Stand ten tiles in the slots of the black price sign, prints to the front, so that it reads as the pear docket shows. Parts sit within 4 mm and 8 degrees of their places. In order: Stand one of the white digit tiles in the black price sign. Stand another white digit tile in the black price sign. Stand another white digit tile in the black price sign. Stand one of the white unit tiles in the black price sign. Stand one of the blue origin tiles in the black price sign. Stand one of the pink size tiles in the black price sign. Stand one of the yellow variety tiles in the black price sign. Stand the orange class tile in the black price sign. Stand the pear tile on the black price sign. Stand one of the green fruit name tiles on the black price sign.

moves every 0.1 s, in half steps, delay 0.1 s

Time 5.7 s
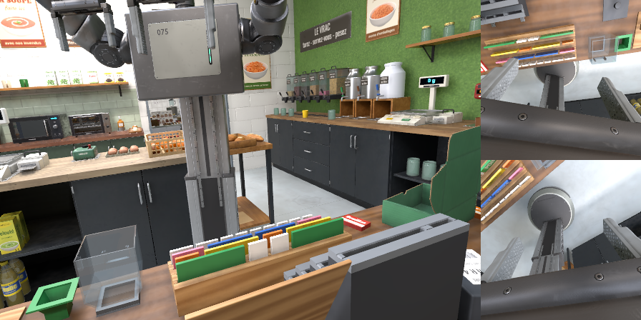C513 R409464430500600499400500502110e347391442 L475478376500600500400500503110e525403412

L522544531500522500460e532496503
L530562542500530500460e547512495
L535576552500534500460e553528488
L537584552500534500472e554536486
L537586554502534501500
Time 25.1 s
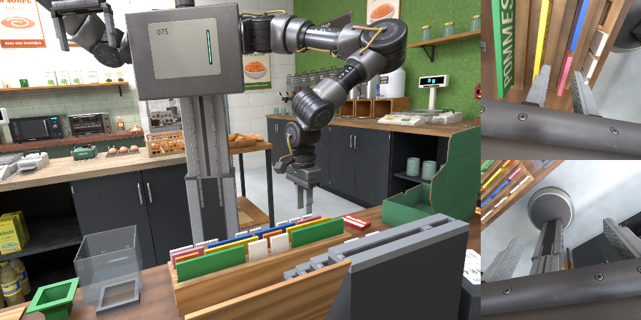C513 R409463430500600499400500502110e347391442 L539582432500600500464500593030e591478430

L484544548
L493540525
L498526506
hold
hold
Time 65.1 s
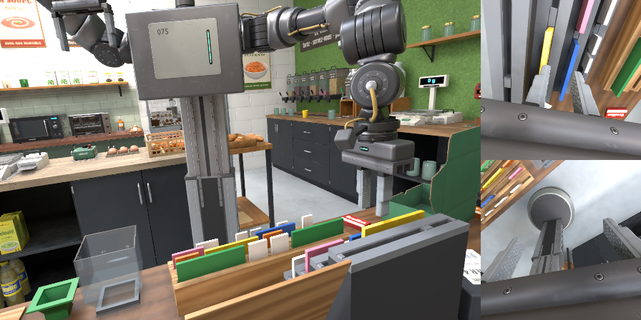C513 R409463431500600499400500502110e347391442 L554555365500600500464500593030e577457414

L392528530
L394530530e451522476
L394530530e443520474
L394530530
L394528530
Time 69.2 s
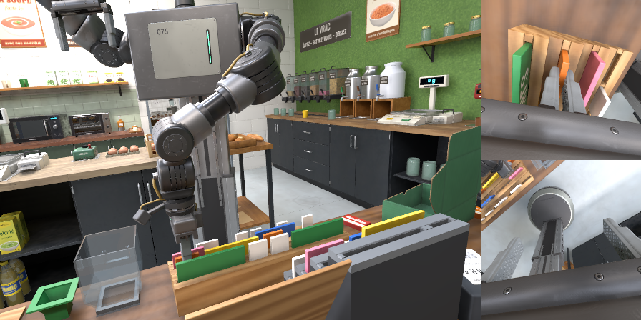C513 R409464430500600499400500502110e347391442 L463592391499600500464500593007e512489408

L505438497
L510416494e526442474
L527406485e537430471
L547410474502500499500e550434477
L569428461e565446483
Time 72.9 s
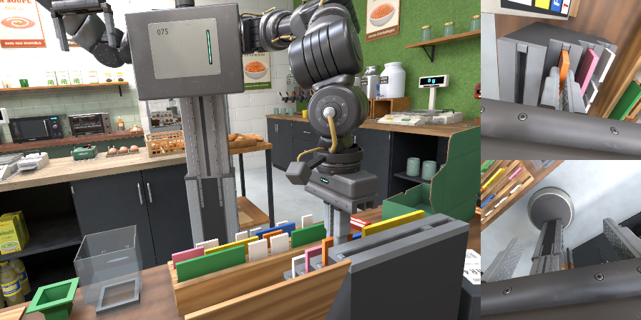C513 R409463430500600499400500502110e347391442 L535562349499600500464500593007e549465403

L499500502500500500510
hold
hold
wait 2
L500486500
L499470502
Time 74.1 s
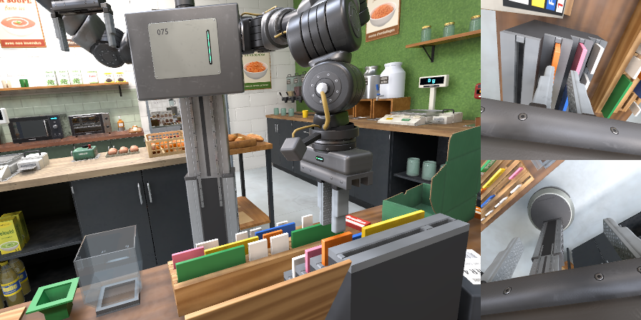C513 R409464430500600499400500502110e347391442 L534554353499600500464500593027e556459404

L467546595500500500500e546524521
L466550598
L465550600
L465552602
L463550602
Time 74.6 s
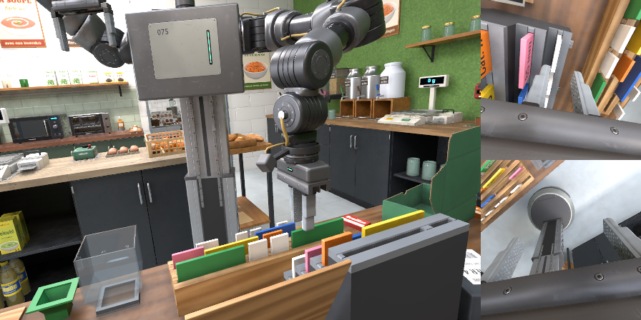C513 R409463430500600499400500502110e347391442 L526565376500600500464500593030e567465409

L467550595
L471548587e498536508
L481546561e491530504
L489538532e491528504
L494526513
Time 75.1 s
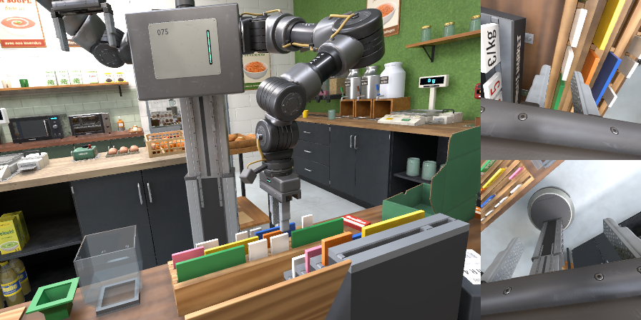C513 R409463431500600499400500502110e347391442 L518577397500600500464500593030e568474412

L499510504500500500500
hold
hold
hold
L500508500500500500493
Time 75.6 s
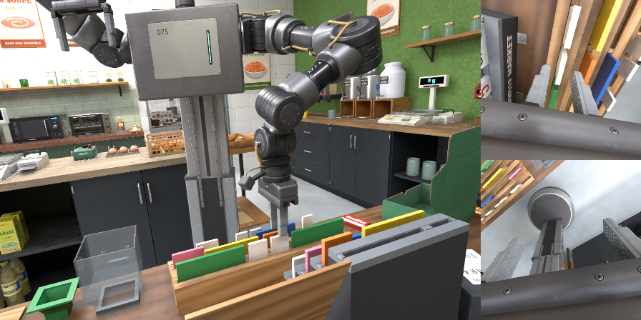C513 R409463430500600499400500502110e347391442 L518580399500600500464500593030e567477412

L500518500
L502528501
L502530501
L500528500
L500524500
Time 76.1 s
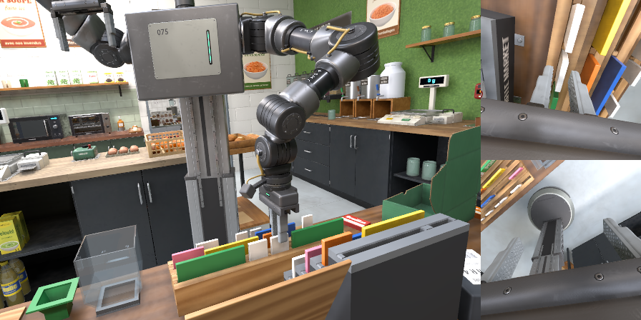C513 R409463430500600499400500502110e347391442 L518585399500600500464500593023e567480413

L500514500
hold
hold
L500498500500500500477
hold
L500500500
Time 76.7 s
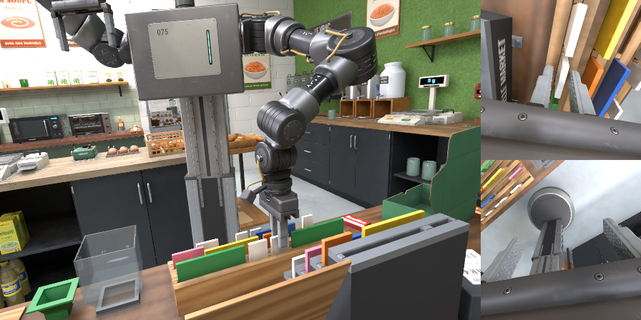C513 R409463430500600499400500502110e347391442 L518588399500600500464500593023e566482413

hold
L500498500
L500486500
L500466500
L502438499
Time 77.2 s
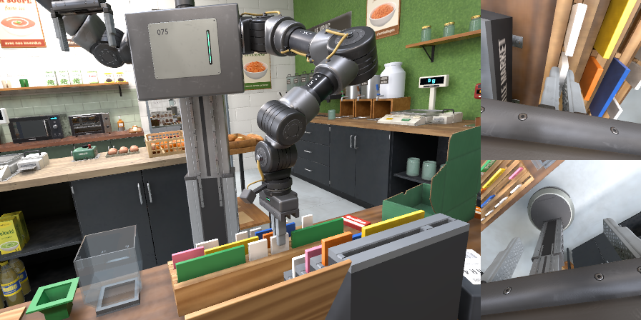C513 R409464430500600499400500502110e347391442 L518587399500600500464500593007e566482413

L508416494
L521404483e528430496
L537406473e535426502
L558418458e541430510
L571436447
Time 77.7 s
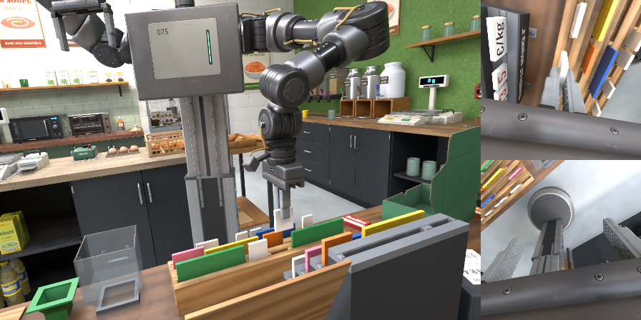C513 R409463431500600499400500502110e347391442 L522567396500600500464500593007e572468413

L580450437
L585458435
L587462435
L587464435
L585464435
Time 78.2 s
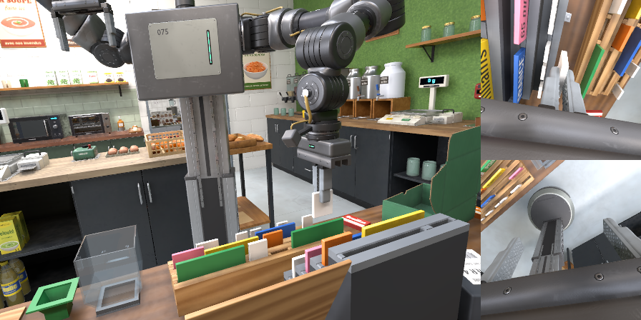C513 R409463430500600499400500502110e347391442 L541554381499600500464499593007e582458417

L585464435
L585464435
L587464435
L584464437e476474481
L582468438
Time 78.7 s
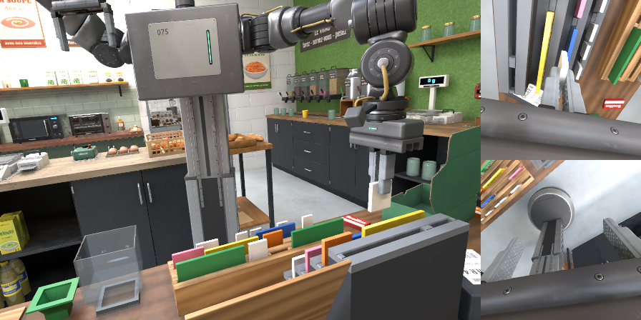C513 R409463430500600499400500502110e347391442 L563545365499600501464499593007e582452417

L570482445
L553504459
L534522476
L516530488
L507524498
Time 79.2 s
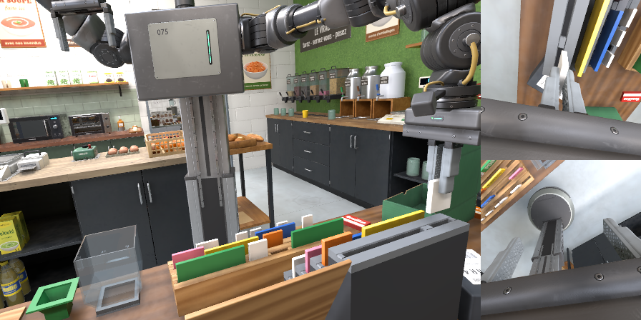C513 R409464430500600499400500502110e347391442 L579543353499600500464499593007e572453411

L500510500
L499502502
hold
hold
L500502500
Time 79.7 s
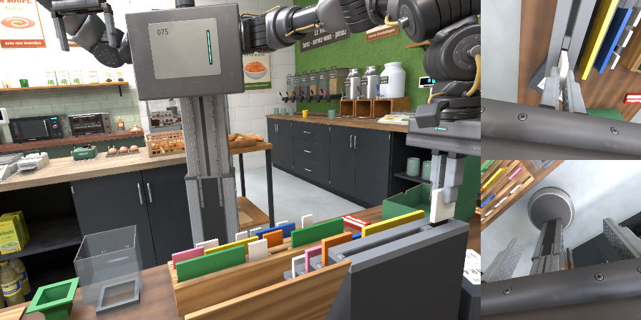C513 R409463431500600499400500502110e347391442 L579546353500600500464500593007e571455410

L499506502
L499508502
L499510502
L500510500
L500512500
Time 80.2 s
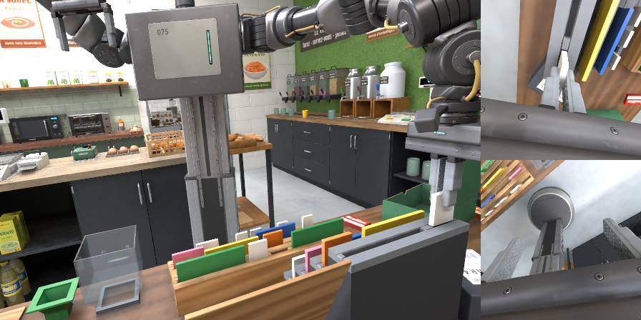C513 R409463430500600499400500502110e347391442 L579548353500600500464500593007e571456410

L500512500
L500512500
L500510500
hold
hold
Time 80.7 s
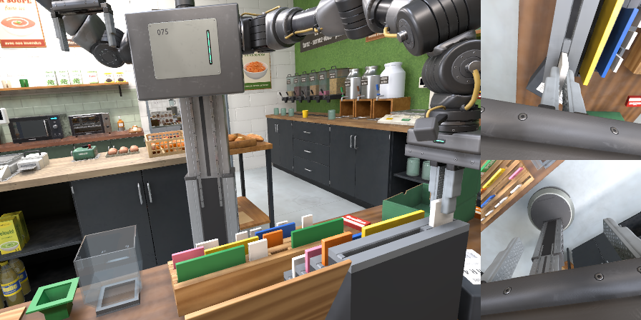C513 R409463430500600499400500502110e347391442 L579551353500600500464500593007e570458410

hold
L500502500500500500510
hold
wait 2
L499496502
L499486502
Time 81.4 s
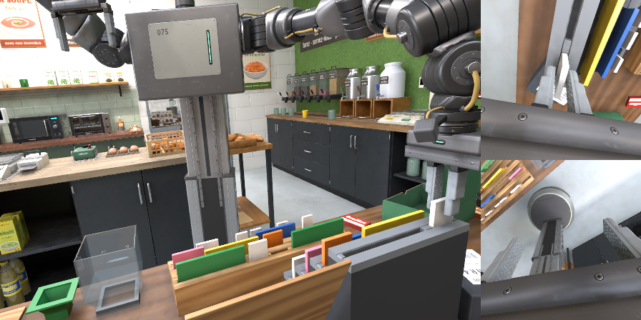C513 R409464430500600499400500502110e347391442 L579551353500600500464500593017e570459410

L499470502
L493458502
L482452505500500500513
L461470514
L440496520
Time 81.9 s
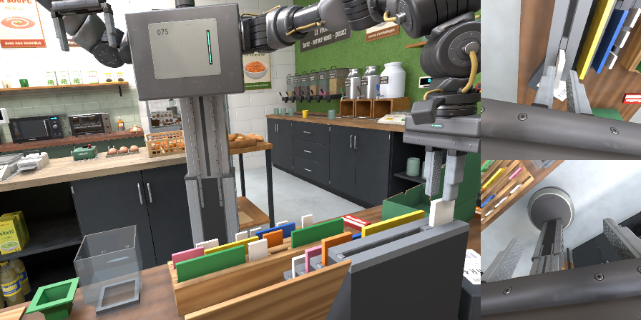C513 R409463430500600499400500502110e347391442 L578544354500600500464500593021e573453412

L417520529
L406530532
L399534534e495512495
L399532534
L397534535
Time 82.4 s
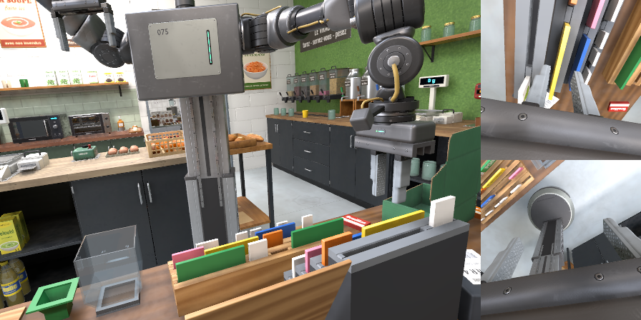C513 R409463430500600500400500502110e347391442 L558547360500600500464500593030e576454413

L397534533
L399534534
L398534536
L401534534
L399534534
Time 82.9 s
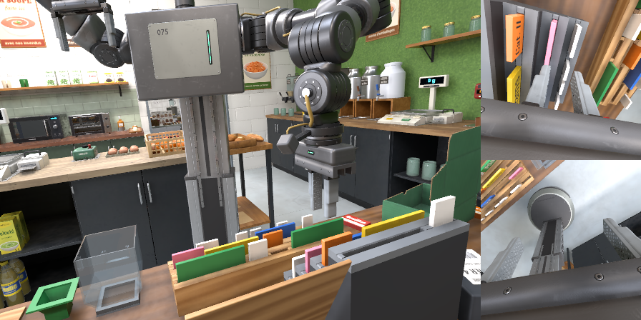C513 R409463430500600499400500502110e347391442 L535555368500600500464500593030e569460410

L398534536e443528480
L398534536e437528480
L398534536e431528480
L399534534
L399534534
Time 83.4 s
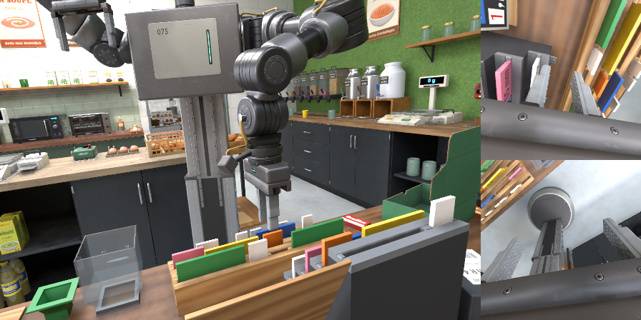C513 R409463430500600499400500502110e347391442 L508564377500600500464500593030e554467404

L401534534
L414544532
L431552524
L458550515
L479542507
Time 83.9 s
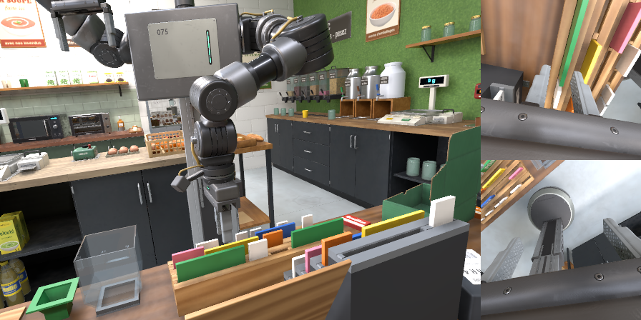C513 R409463430500600499400500502110e347391442 L485574385500600500464500593030e536477403

L496524501
hold
hold
hold
hold
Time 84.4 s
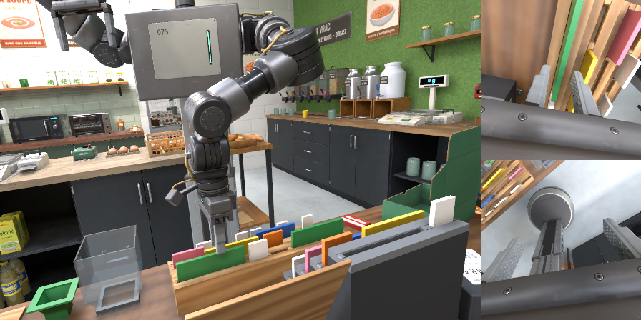C513 R409463430500600499400500502110e347391442 L483580385500600500464500593030e532481404

L502508501500500500493
L502518501
L501528502
L499530502
L499528502e493512504
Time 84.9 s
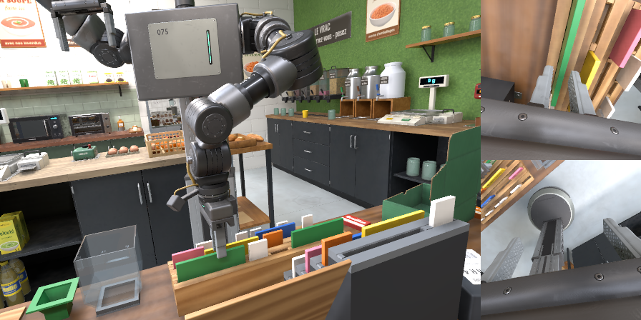C513 R409463430500600499400500502110e347391442 L483584386500600500464500593023e532483404

L500522500e493506502
L500512500
hold
hold
L500500500500500500477
hold
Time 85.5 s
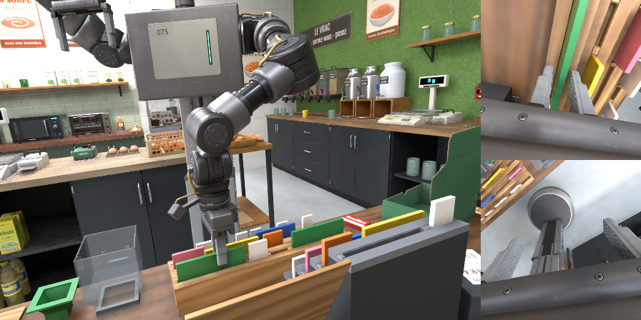C513 R409463430500600499400500502110e347391442 L483588386500600500464500593023e530485405

hold
hold
hold
hold
L500492500
L500480500
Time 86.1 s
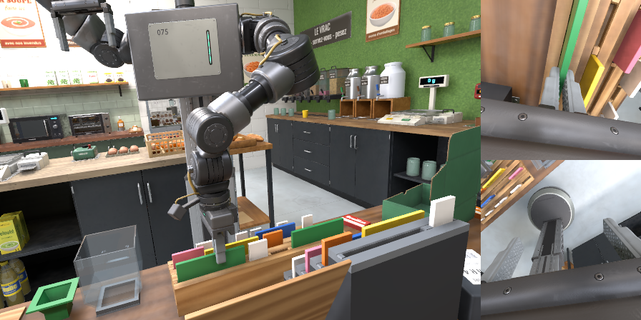C513 R409463430500600499400500502110e347391442 L483588386500600500464500593007e530485405

L502456501
L504430499
L512410493
L528406483
L547414472
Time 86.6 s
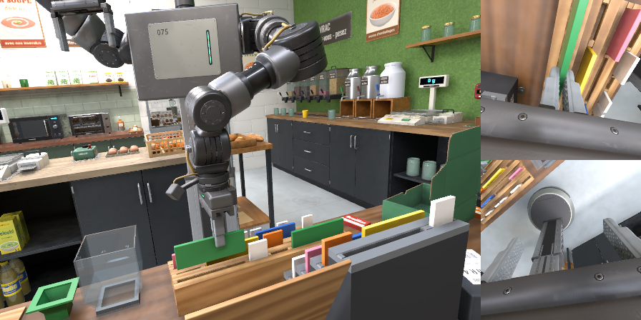C513 R409464430500600500400500502110e347391442 L484575385500600500464500593007e535477403

L565426460
L580444454e560448502
L587458450e557456506
L589466448e554464509
L591468449e549468510
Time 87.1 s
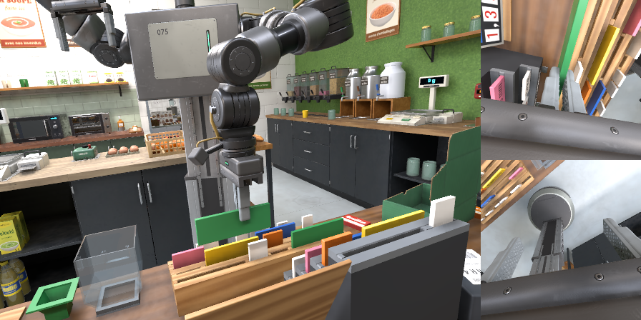C513 R409463430500600499400500502110e347391442 L500558376500600500464500593007e548464402

L592468447
L592466447
L589468448
L591468449
L594468448
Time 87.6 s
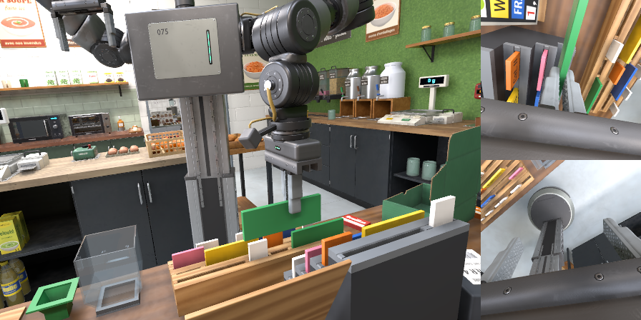C513 R409463430500600499400500502110e347391442 L523550363499600500464499593007e559457405

L592466447
L589466448
L587468450
L580480454
L565498462
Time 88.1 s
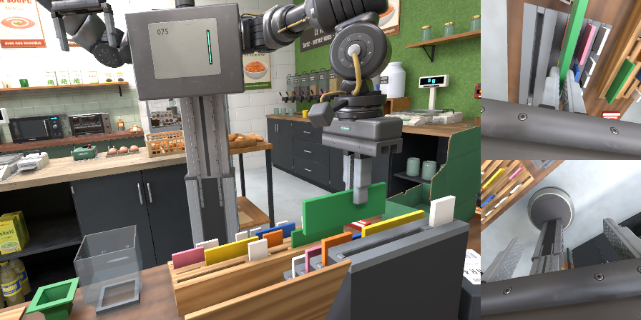C513 R409463430500600499400500502110e347391442 L546542350499600501464499593007e560453405

L543516475
L523530486
L508528494
hold
hold
